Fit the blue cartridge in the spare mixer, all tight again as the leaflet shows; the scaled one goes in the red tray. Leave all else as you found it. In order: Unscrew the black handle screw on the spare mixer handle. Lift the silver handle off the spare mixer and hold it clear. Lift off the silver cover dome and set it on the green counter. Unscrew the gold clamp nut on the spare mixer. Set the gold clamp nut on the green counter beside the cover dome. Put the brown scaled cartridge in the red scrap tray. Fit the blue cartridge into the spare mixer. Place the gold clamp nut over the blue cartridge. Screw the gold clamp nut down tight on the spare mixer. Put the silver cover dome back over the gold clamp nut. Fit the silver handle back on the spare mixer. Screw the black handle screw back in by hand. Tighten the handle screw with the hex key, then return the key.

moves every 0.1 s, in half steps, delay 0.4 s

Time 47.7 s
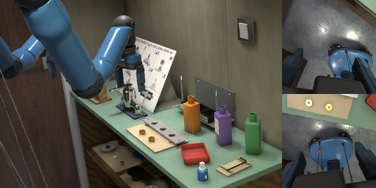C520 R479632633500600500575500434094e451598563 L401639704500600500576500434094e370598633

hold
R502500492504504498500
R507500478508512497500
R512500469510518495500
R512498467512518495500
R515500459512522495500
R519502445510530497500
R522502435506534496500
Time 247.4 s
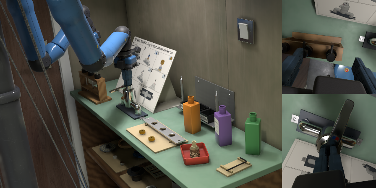C520 R471661729500600500416500554007e445606653 L434637776516597520547510412094e380617710

R500500500500610500500
R500500500500610500500
R500500500500610500500
R500500500500610500500
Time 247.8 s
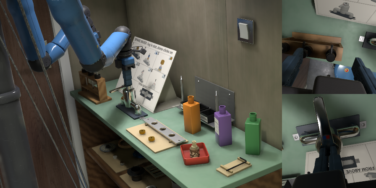C520 R471661729500600500484500599007e445606653 L434637776516597520547510412094e380617710

R500500500500610500500
R502500500500608500500
R502500500500610500500
R502500500500610500500
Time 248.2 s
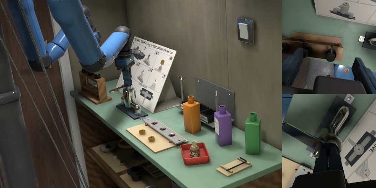C520 R471661729500600500554500584007e445606653 L434637776516597520547510412094e380617710

R502500500500610500500
R502498500500610500500
R502498500500610500500
R502498500500610498500
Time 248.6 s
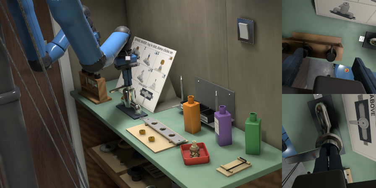C520 R471661729500600500599500517007e445606653 L434637776516597520547510412094e380617710

R502498500500610498500
R502498500500610500500
R502498500500610500500
R502498500500610500500
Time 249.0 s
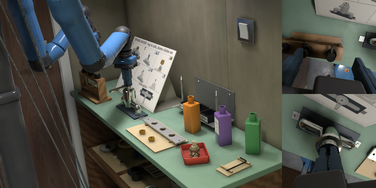C520 R471661729500600500572500431007e445606653 L434637776516597520547510412094e380617710

R502498500500610500500
R502498500500610498500
R502498500500608498500
R502498500500610500500
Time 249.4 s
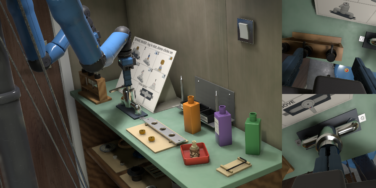C520 R471661729500600500507500400007e445606653 L434637776516597520547510412094e380617710

R502498500500610500500
R502498500500610498500
R502498500500610498500
R502498500500602500500
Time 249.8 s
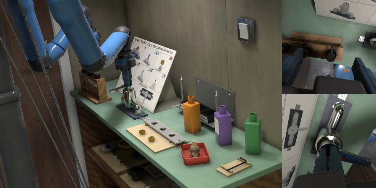C520 R471661729500600500424500435007e445606653 L434637776516597520547510412094e380617710

R502498498500564500500
hold
hold
R502498500500500498500
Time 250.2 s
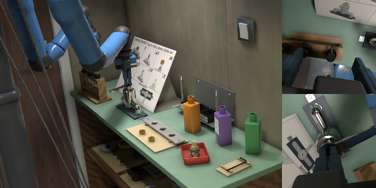C520 R471661729500600500400500505007e445606654 L434637776516597520547510412094e380617710

hold
hold
R502498500500498500510
R502498500500498500508
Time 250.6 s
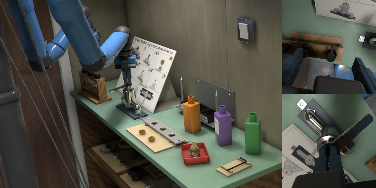C520 R471661729500600500400500510007e445606653 L434637776516597520547510412094e380617710

hold
hold
R498500498500492500500
R498500498500454500500
R498500500500412500500
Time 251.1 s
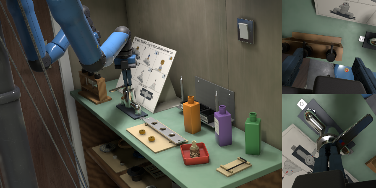C520 R471661729500600500400500510016e445606654 L434637776516597520547510412094e380617710

R500500500500394500500
R500500500500392500500
R500500500500390500500
R500500500500390500500
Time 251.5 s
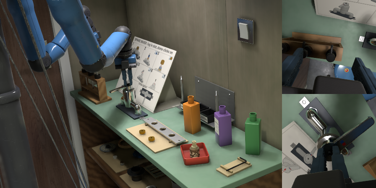C520 R471661729500600500401500485015e445606653 L434637776516597520547510412094e380617710

R500500500500390500500
R500498500500392500500
R500498500500392500500
R500500500500390500500
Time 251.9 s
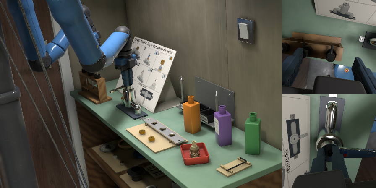C520 R471661729500600500444500417015e445606653 L434637776516597520547510412094e380617710

R500500498498390500500
R500500498498390500500
R498500500500390500500
R500500500500390500500
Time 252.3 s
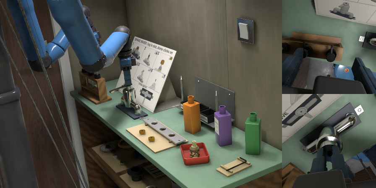C520 R471661729500600500533500406015e445606653 L434637776516597520547510412094e380617710

R500498500500390500500
R500498500500392500500
R500500500500392500500
R500500500500390500500
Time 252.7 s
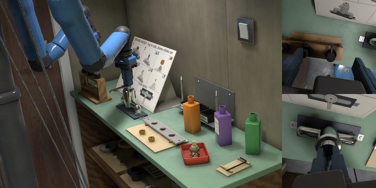C520 R471661729500600500592500461015e445606653 L434637776516597520547510412094e380617710

R500500500500390500500
R500500500500390500500
R500500500500390500500
R500498500500390500500
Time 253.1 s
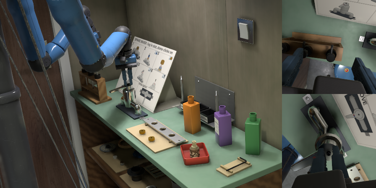C520 R471661729500600500595500532015e445606653 L434637776516597520547510412094e380617710

R500498500500390500500
R500500500500392500500
R498500500500392500500
R498500500500390500500
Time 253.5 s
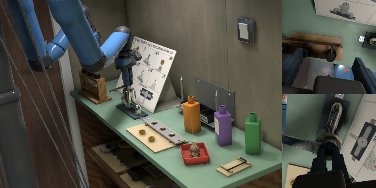C520 R471661729500600500530500595015e445606653 L434637776516597520547510412094e380617710

R500500500500390500500
R500500500500398500500
R500498500500436500500
hold
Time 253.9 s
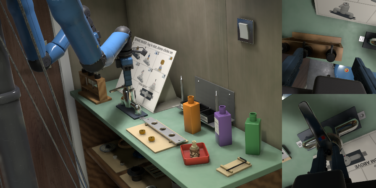C520 R471661729500600500450500586015e445606654 L434637776516597520547510412094e380617710

hold
R500500500500500500485
hold
hold
